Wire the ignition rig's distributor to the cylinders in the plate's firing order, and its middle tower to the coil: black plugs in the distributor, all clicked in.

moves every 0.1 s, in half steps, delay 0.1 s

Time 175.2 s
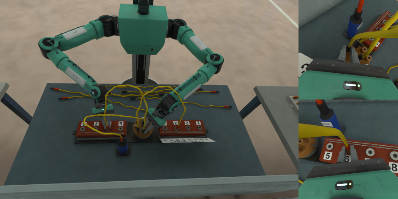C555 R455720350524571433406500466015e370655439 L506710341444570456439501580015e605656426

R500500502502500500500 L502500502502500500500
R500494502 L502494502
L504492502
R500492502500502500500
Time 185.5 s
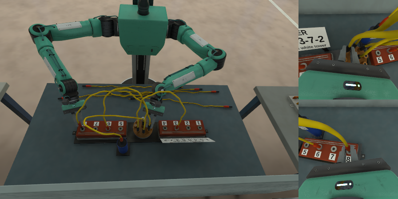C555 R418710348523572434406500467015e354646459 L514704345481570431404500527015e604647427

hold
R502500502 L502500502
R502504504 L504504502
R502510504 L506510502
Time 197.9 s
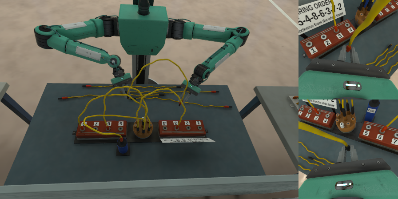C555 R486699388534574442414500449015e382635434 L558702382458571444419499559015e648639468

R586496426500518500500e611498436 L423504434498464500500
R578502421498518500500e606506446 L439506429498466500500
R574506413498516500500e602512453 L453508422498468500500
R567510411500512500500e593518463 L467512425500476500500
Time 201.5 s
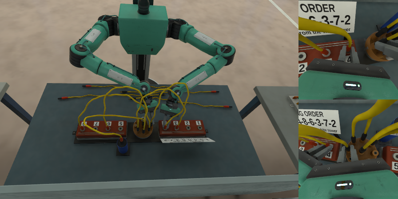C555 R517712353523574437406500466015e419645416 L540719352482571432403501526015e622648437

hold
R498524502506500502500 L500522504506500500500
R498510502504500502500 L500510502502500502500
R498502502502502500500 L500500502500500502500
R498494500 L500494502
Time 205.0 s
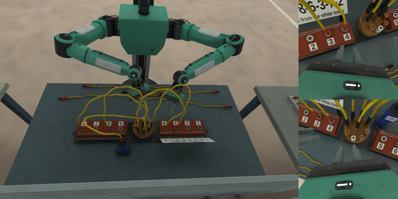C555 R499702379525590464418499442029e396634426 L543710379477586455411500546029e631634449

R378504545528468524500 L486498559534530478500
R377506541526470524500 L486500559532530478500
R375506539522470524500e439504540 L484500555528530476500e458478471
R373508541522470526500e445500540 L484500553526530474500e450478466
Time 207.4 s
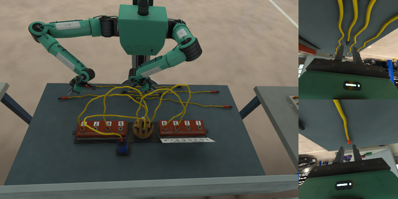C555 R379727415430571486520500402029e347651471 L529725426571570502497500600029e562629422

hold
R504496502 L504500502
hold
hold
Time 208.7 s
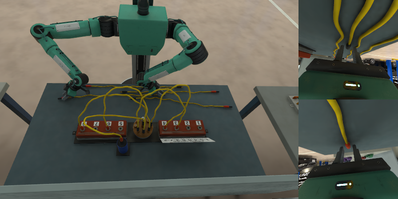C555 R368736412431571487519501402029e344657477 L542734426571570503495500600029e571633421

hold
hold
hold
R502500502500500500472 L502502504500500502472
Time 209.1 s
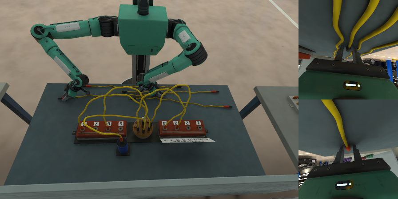C555 R368737412431571486520500402028e344658477 L542736426571570503495500600029e571634420

hold
hold
hold
hold
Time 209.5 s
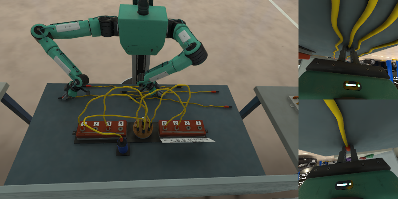C555 R368737413430570487519501402015e344658477 L542736426571571503496500600015e571634421

hold
R502472498500500496500 L500472500500500504500
R504440498501500490500 L498440500499500510500
R508412505504500478500 L498410502498500522500e566432531
R510402507506500466500 L498398504500498534500e595428545
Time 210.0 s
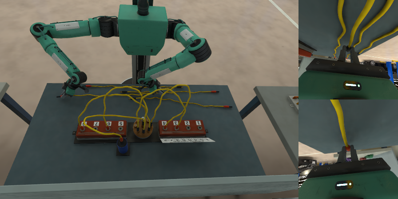C555 R368729412435575487519500402015e343657480 L541727426566575503496500600015e575630422

R510412505509500457500 L496408502499498544500e613444552
R514430503509500453500 L494428500496500550500
R518444499510500451500 L492442495496500552500
R522452498510500451500 L490452495498498550500
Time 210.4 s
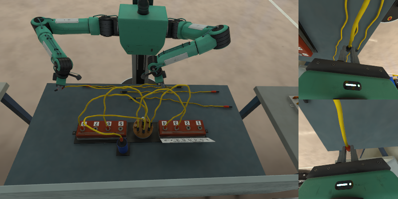C555 R371710412468595494519500402015e339655494 L539708426532595501495500600015e605617437

R528458496510504451500 L488458493498496550500
R533466492508506450500 L487464491496494552500e592532553
R537472487508510450500 L485470483494492552500e584538552
R539476481508514450500 L486476477494488550500e575542548
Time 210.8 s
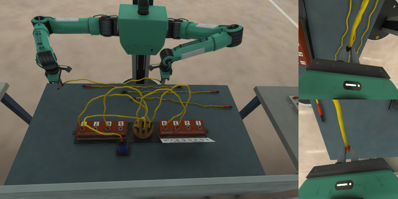C555 R377703410501600500516500401015e339655496 L536700424499600500492500600015e622621446

R542482475503518452500 L484484473494484550500
R544488473501522454500 L482488469493480548500
R544494471501526454500 L484494467491476543500
R544496467499528456500 L482496465489474541500
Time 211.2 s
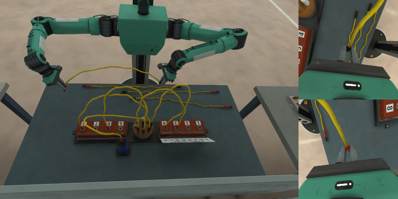C555 R386700404536593500501500400015e339655494 L532697417464593492478500598015e636632455

R547496461495532460500 L481498461487472541500
R551498458493536463500 L479498454485470537500e519530513
R559500454492540469500 L476498448486466531500e496512494
R566502451492542475500 L472500444488462523500
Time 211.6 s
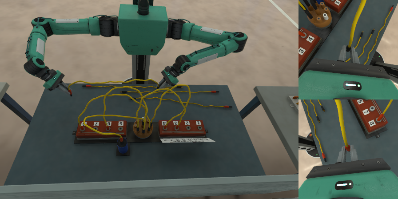C555 R396700395560578484475500403015e339656494 L527697407443577472457500590015e643640460

R572504443493548485500 L464500437493458514500
R577506439496550494500e509486465 L463500433498456506500
R579508439498552498500e514474449 L459498431498454502500
R577506439498552500500 L459498431498454500500
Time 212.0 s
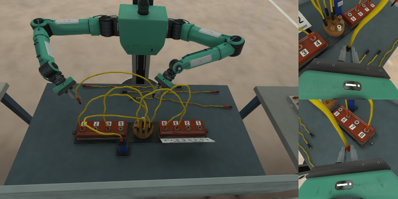C555 R412701382557572460442501419015e340655489 L519698393449571451431499572015e636641451

R574506441498550502500 L457496431498454500500
R570506443498548502500 L455498431500456500500
R561506434498546500500e545486407 L451502424500460500500e402500435
R552506424498542500500 L446506414500462500500e394502438
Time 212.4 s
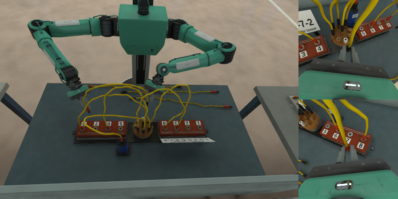C555 R427704368538572442416501446015e346648473 L509698376468570437411499545015e618642436

R542508423498532500500 L442508408498472500500e398510446
R531510432498520502500 L446512408498484500500e405516457
R522516451498510502500 L459520431500490500500
R514522471498506502500 L473524458
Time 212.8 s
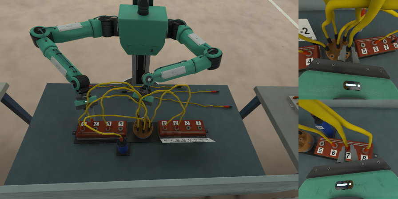C555 R435707352525572435406501465015e357647455 L497701356480570432404500528015e597644424

R507516488 L487518481
R504506498500500500500
hold
hold
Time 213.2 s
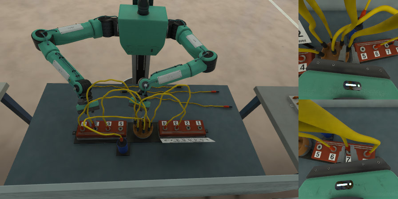C555 R436710349524571434406500466015e360648450 L495704352481570431404500527015e591647422

hold
R502504502 L504500500
R502510504 L506502500
R502510504 L506506500
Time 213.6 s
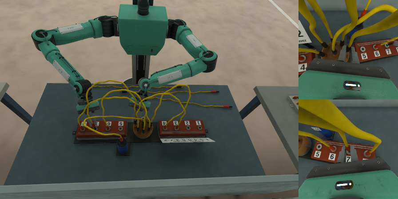C555 R436711349524571434406500466015e360649450 L495704352481570431404500527015e591647422

R502510502 L504506502
R502516502 L502508502
R502518502 L500510502
R502512502 L500512502
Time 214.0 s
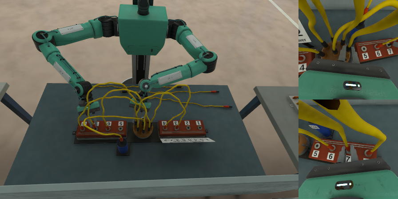C555 R436715349524571434406500466015e360650450 L495706351481570431404500527015e591648422

L502512502
L502510502
hold
hold
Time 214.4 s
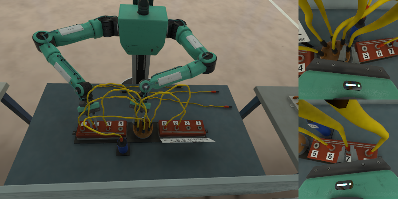C555 R436715349524571434406500466015e360651450 L495708352481569431404500527015e591650422

R502512502 L502514502
R502522502 L502522502504500498500
R500528502504500502500 L500526502506500498500
R500528502506500502500 L502528502506500498500e492504497
R500532504508500503500 L502534502508500499500e492506497
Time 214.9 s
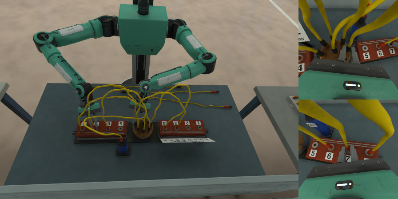C555 R436717349524571433406500466015e361652449 L495709352481570431404500527015e591651421

R500538504510500503500 L502538502e488516495
R500544504512500503500 L502542502510500497500
R500544504512500503500 L502538504510500497500
L502540504
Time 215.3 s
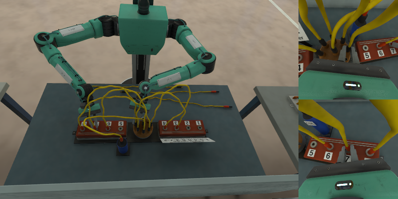C555 R436720349523572434406500466015e361653448 L495710352481570431404500527015e590651421

hold
hold
R500522504506500500500 L502524502508500499500
R500510504502500500500 L502510502504500498500
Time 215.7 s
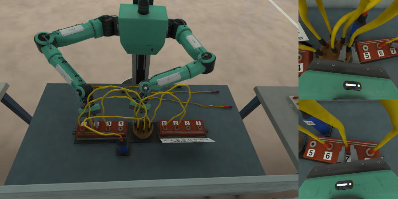C555 R436720349523571434406500466015e361653448 L495710352481569431404500527015e590651421

R500500502502500500500 L502502502502500498500
R500494502 L502494502502500500500
R500492502500500500500
hold
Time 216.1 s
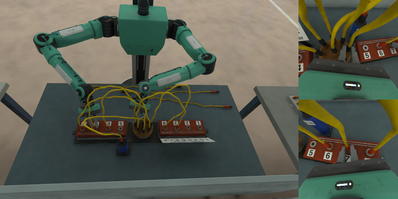C555 R436720349524571434406500466015e361654449 L495710352481570431404500527015e591651421

hold
R502496504
hold
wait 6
R502496502500500500510 L502494502498500500510
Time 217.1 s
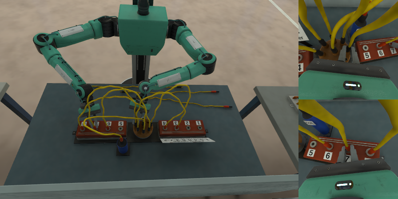C555 R436720349524571434406500466015e360654449 L495710352481570432404500527015e591650421

R502496502500500500508 L502494502498500500508
hold
hold
R502500502
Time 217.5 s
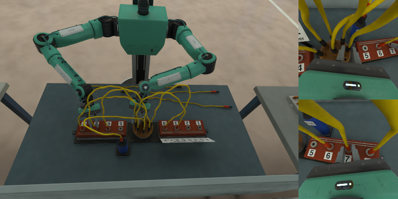C555 R436719349524571434406500466023e360653449 L495709352481570431404500527023e591650421

R497492516 L507492519
R489478535 L513478545502502500506
R484468561508494503500 L517466573510510497500
R482464583518484507506 L521460596523520492500e541456521
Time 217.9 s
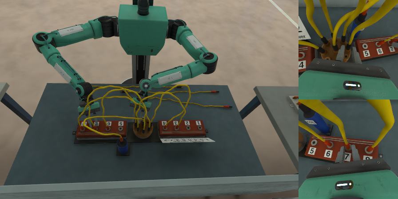C555 R435718352524571434406500466023e358653452 L496708356481570432404500527029e593649422

R492468588523476512500 L543468595531528488500e554452530
R506478581527472514500 L573482577533532484500
R525486572531470516500 L600494559533532482500
R540488563531470520500e522468474 L617502547531530482500
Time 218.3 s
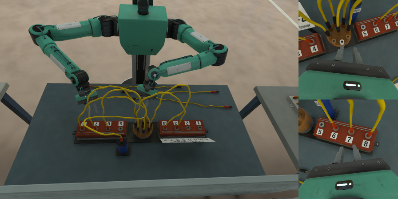C555 R433711370527582450412500452029e353648461 L506701375477584451411501545029e606640429

R552492558528470522500e537464455 L624504537529528482500
R558494552526470522500e546466445 L624506531527526482500
R561496549526470524500 L624506529524524480500
R561498546524470524500 L624508527522524478500
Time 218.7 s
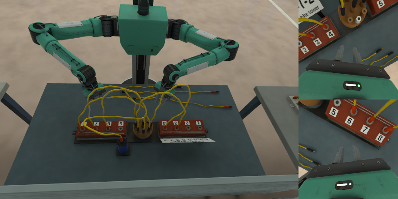C555 R444709384520595478428500431029e362639450 L535702384482596478424500565029e627640443

R563498545522470526500 L626510527522526477500e543500541
R565496545522470528500 L628508527522526477500
R565496545520472528500e589468436 L626506527520524475500
R565498545516472527500e595468441 L628508527520524473500
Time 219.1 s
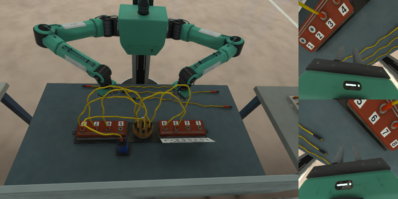C555 R457709392506600496443500418029e374634440 L559703389493600494436500577029e635640451

R563498543514472529500 L627508525518526473500
R563498543514470531500 L626506527516526471500
R561500543512470531500 L626506527514524471500e524498534
R561504541510472531500 L628508527514526471500e523498536
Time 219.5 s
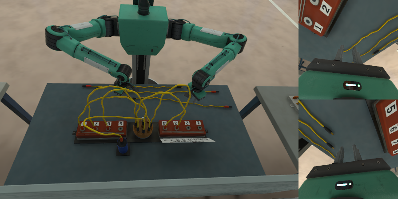C555 R471709401483598506463500407029e396628428 L587705395513599507452500588029e642641459

R559508540510472533500 L627510525512526469500e524508534
R557516538508470533500 L625516525510526467500e523508536
R554524536504470532500 L623528525511528465500e522512534
R548532534502472532500 L619536525509530463500e520518532
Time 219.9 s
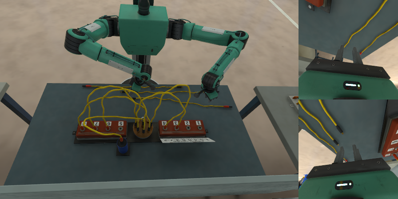C555 R485711410457590506486500401029e423626420 L614708400536593511470500595029e648642469

R544542531500472532500 L609548524507530462500e520522532
R536552525500474530500 L597558521505530462500e516526525
R529550520498478524500 L579558516502526466500e511522517
R519540513497484518500 L553546510500520476500e507524511
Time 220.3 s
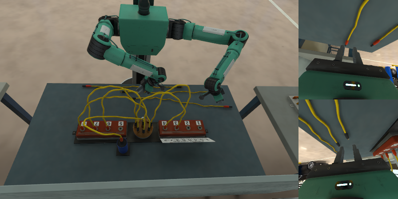C555 R495720417436577496507500400029e449631418 L639719405561579505492500600029e653647476

R509526509499490510500 L527526508499512486500e504522504
R502510504500496504500 L510510505
R498500502 L500500502500502498500
hold
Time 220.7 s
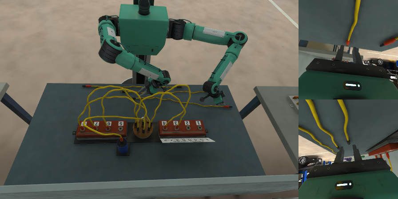C555 R498727418430570489516500401029e459636418 L647726406570571499502500600029e655650479

hold
hold
L498496502
R496498502
hold
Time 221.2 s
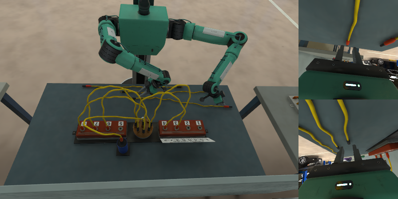C555 R498727418430570489515500401029e459636418 L646726407571571499502500600029e655650479

R496498502
hold
hold
R478506498 L516504501e504514506
R456514495 L538512501e509522517
